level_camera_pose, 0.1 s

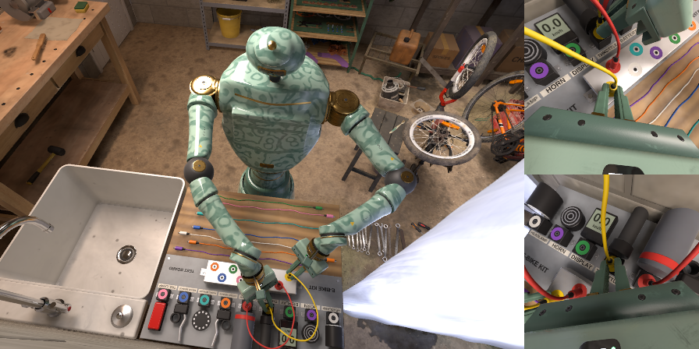R 43 938 128, 33 79 -52, -84 -1 -54, 11. L 127 934 224, -51 79 -34, -55 1 84, 11. Base. Camera 997, 2 83 55, 100 -3 0
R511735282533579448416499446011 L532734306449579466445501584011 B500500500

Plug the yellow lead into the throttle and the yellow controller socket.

R511734282533579448416499446000 L532733306449579466445501584000
